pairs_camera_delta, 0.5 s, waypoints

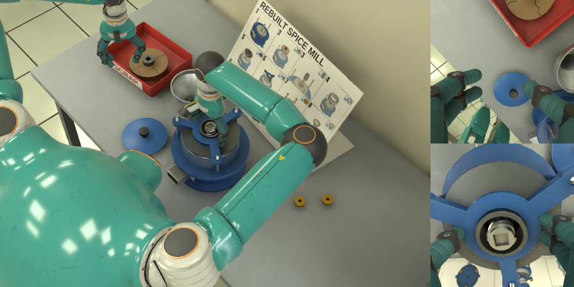R -14 -37 1523, -1 57 82, -57 -68 46, 83, tips 0 -52 146, 12 48 147, -12 49 147. L -248 -227 1592, -1 57 82, 100 -5 5, 49, tips 0 34 145, 12 -32 147, -12 -32 146. Base. Camera 1382, 1 -57 -82

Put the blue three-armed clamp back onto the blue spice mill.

R: position x=+0 y=+0 z=+0 rotation rx=+0.0 ry=+0.0 rz=+0.0 grip=+16 thumb thumb_x=+0 thumb_y=-9 thumb_z=+0 index index_x=+0 index_y=+9 index_z=+0 middle middle_x=+0 middle_y=+9 middle_z=+0 | L: position x=+0 y=+0 z=+0 grip=+1 thumb thumb_x=+0 thumb_y=+0 thumb_z=+0 index index_x=+0 index_y=+0 index_z=-1 middle middle_x=+0 middle_y=+0 middle_z=+0 | base forward=+0 left=+0 turn_left=+0.0
